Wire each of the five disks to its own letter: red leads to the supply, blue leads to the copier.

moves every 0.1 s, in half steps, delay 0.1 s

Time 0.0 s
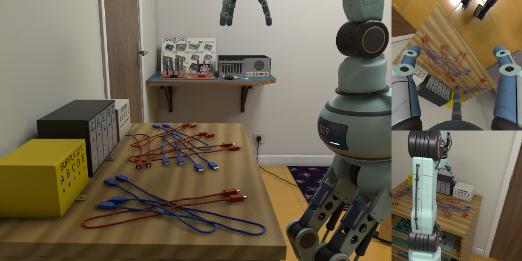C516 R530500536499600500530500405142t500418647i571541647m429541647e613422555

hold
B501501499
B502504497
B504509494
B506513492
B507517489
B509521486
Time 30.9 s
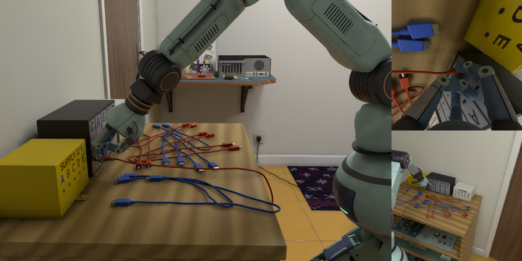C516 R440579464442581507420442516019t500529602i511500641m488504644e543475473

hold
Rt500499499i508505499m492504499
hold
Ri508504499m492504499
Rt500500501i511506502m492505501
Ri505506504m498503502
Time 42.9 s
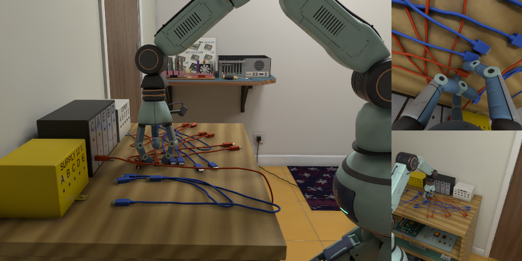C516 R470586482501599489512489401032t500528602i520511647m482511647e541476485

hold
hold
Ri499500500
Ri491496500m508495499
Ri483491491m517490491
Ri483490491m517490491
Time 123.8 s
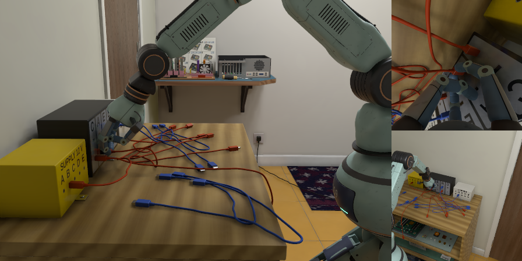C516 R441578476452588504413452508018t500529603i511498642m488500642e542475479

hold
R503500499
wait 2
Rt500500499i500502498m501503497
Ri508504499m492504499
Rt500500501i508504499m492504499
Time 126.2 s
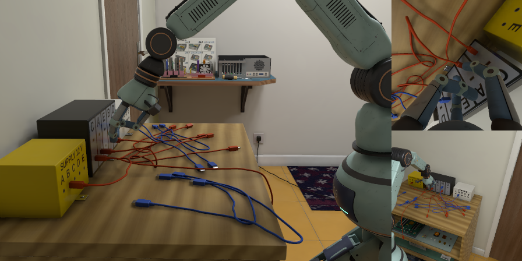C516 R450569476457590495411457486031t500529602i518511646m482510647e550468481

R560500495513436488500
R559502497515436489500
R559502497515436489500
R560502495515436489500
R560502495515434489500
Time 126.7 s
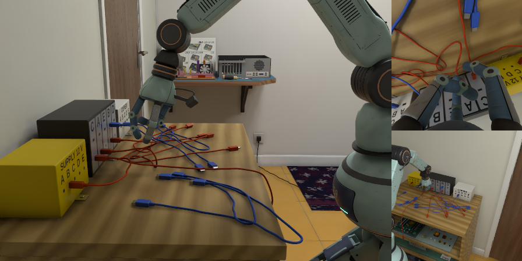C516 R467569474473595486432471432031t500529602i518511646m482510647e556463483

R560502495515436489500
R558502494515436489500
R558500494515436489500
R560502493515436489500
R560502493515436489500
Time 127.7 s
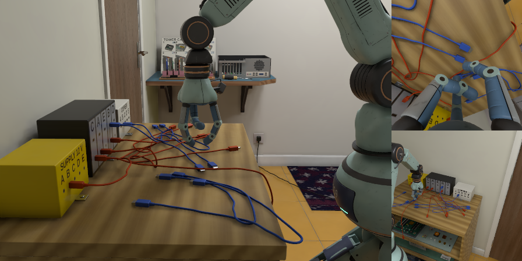C516 R498570472501600499530499405031t500529602i518511646m482510647e566456480

hold
hold
R500516500501498498500
R497534501
R495552502498496499500
R497562503497496501500
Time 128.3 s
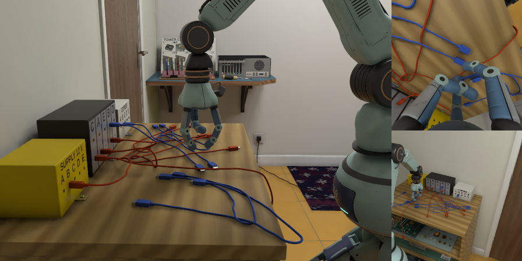C516 R498574472502600499532499405031t500529602i518511646m482510647e564457480

R499556504
R499540504500498500500
R499520504
R499506502
hold
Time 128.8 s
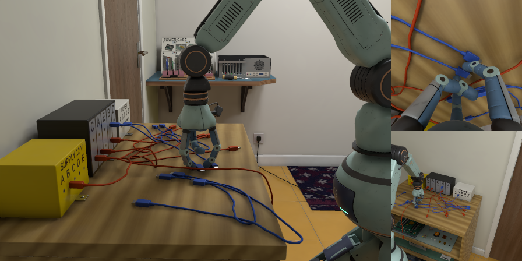C516 R497586473502600498535498406031t500529602i518511646m482511646e557462479

hold
hold
Rm499499501
R500500500
hold
R500500500
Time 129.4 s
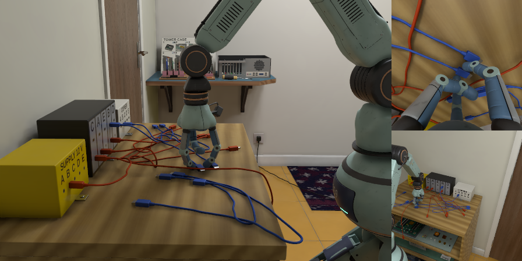C516 R497586473502600498535498406031t500529602i518511646m482510647e557462479

Rm499499500
hold
Ri492495500m498501499
Ri491494499m510495499
Ri490494499
Ri489493497
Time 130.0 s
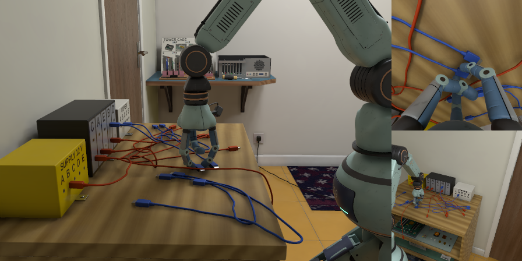C516 R497586473502600498535498406025t500529602i513507647m483509647e557462479

Ri487495496m512496498
Ri485495494m514496497
Ri486498494
hold
Rm513496495
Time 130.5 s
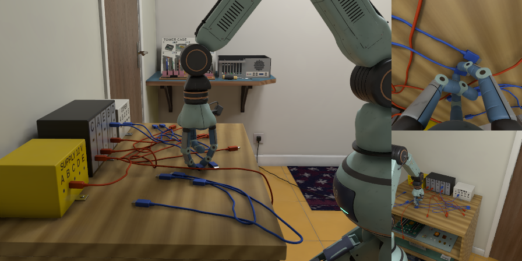C516 R497585472501600498535498406023t500529602i513503648m485507650e557462479

Ri486500495
hold
hold
R499488504
R495472507500502500500
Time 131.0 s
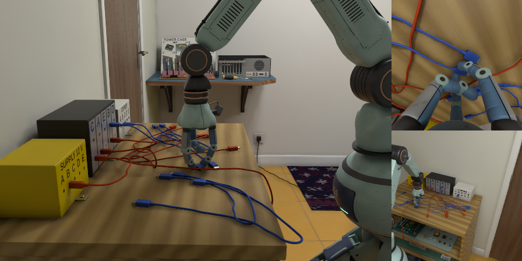C516 R497585473501600498535498406023t500529602i513503648m485507650e557462479

R485462505500510500500
R478458502498522499500
R467466498497540501500
R460476493497556503500
R455484489496564505500
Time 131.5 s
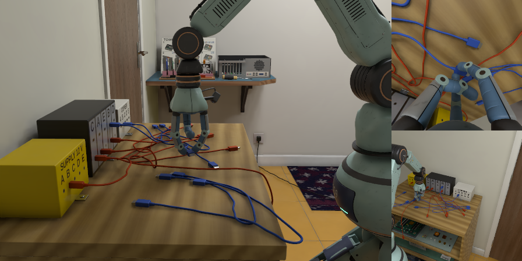C516 R491575473500600497512497401023t500529602i512503648m485506650e560460480

R453486488496566505500
R451488488496566505500
R449488489496568505500
R447486488496568505500
R449486487496568505500
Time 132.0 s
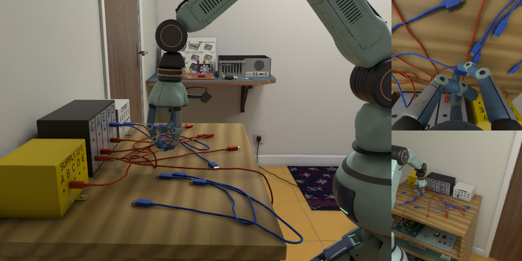C516 R477571470493600495451492413023t500529602i512503648m484506650e555463479

R451486488496566505500
R451488488496566505500
R447486486495568507500
R448486484495568507500
R451486488496566505500
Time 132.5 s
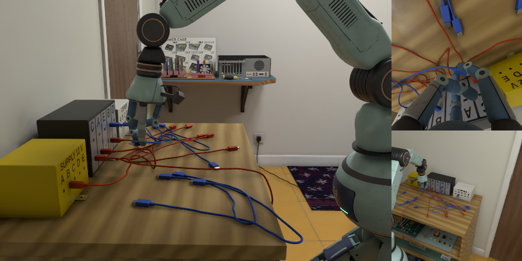C516 R463568466486599498409486460023t500529602i512503648m484506650e550468477

R451488488496568505500
R453492488498564506500
R457496490496554505500
R464502493497534503500
R471506497499514502500
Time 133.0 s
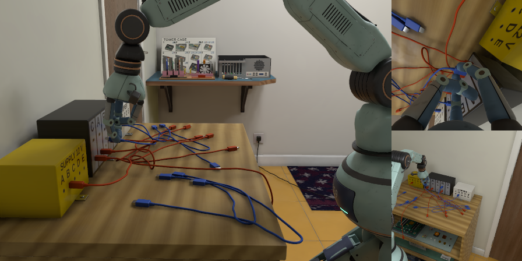C516 R450565463483598503403482515023t500529602i511502648m484507651e543475474

R481506499
R494502500
hold
hold
Ri491499495m506498496
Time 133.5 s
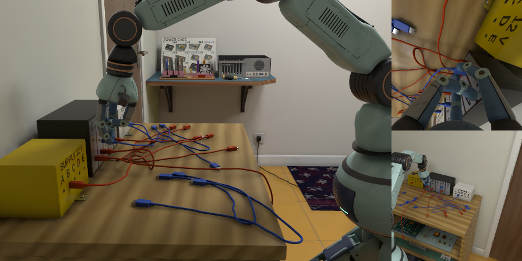C516 R447566463482598504403482518022t500529602i511502648m484507651e540479473

Ri487497492m514494493
Ri488497493m515493493
Ri489500495
Ri490503496
Rm514495494
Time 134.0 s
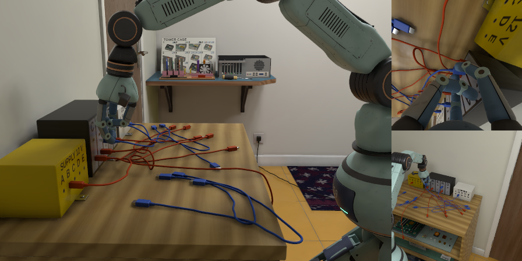C516 R447566463482598504403482518022t500529602i510498646m483506650e540479473

hold
hold
hold
R496502500506504502500
R491502501510508506500
R489504500512510509500
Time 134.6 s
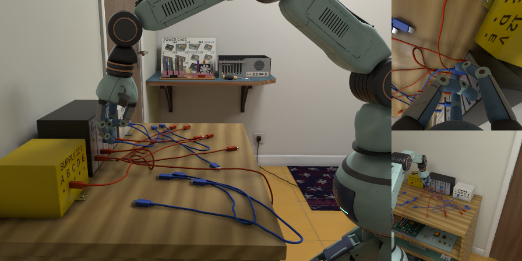C516 R447566463482598506404481519022t500529602i511499646m484506650e540479473

R491502501510510508500
R494502500507506505500
hold
hold
hold
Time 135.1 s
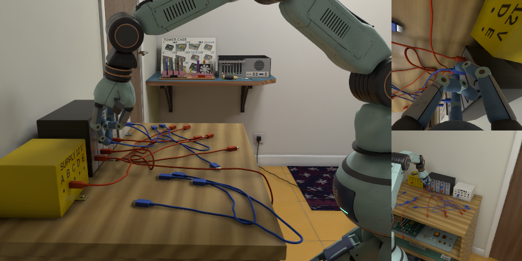C516 R444567464477596514406474523022t500529602i511499646m484506650e539480471

R499500504499500502500
R496502505
R495502502497500501500
R494500500
R494498500500500506500
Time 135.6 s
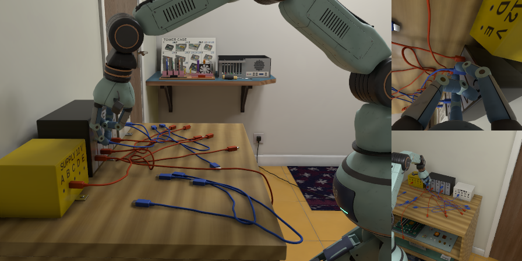C516 R443567464476596513406473523022t500529602i511499646m484506650e539480471

R496498500500500511500
hold
hold
hold
R500498496502500511500
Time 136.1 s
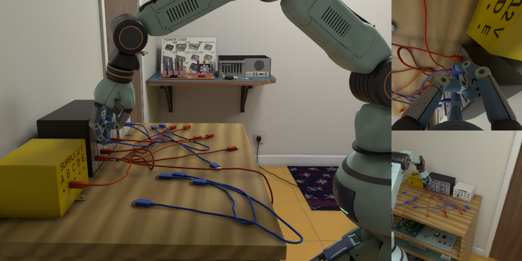C516 R443567464472595513408469523022t500529602i511498645m484505649e541478472

R498496493502502524500
R500496494500500528500
R500498496501500526500
R500500496501500526500
R501502496502500524500
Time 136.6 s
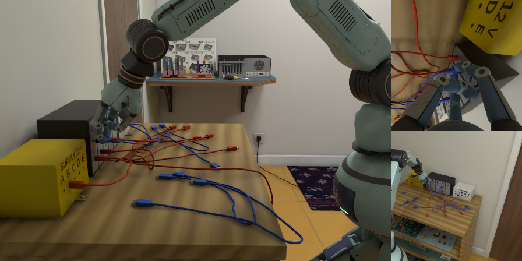C516 R442566463453587514416451523022t500529602i510498645m483504649e546472471

R501500496500500517500
R499500497
R496496499
R496494499
R496500499
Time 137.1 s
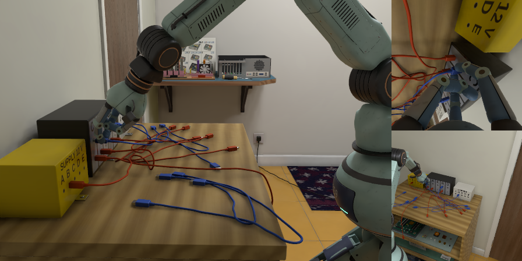C516 R442566463445582515421443523022t500529602i510499645m483503649e549470471

R498506499
R498500499
R496494499
R496498499
R498506499
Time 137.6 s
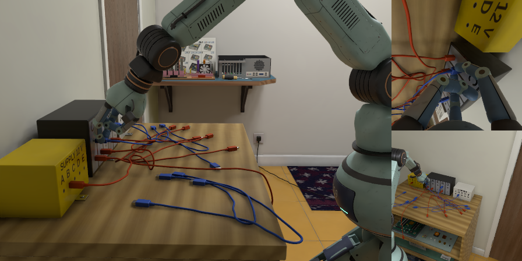C516 R442566463445582515421443523022t500529602i510499645m482503649e548470471

R498502499
R496494499
R496498499
R498506499
R496504499
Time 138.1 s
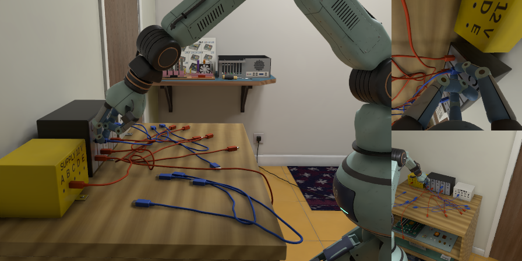C516 R442566463444582515422443523022t500529602i510499645m482503649e548470471

R496498500
hold
hold
hold
R498496499
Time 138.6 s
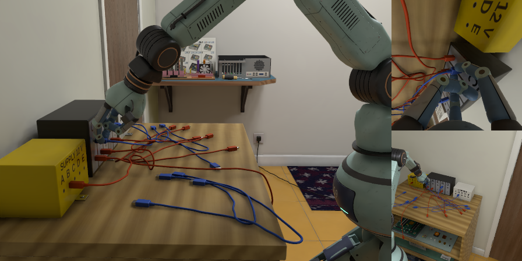C516 R442566463445582515421443523022t500529602i510498645m482503649e548470471

R498492499
R496502499
R496510499
R496502499
R496492500
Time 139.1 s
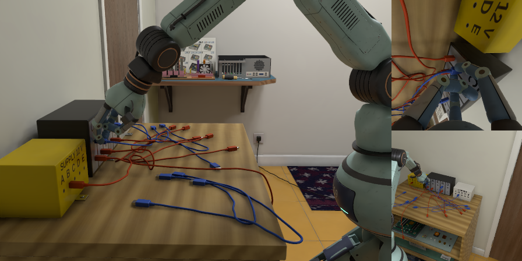C516 R442567463445582515421443523022t500529602i510498645m482503649e548470471

R496498500
R498508499
R498502499501500503500
R496494499500500504500
R496498499
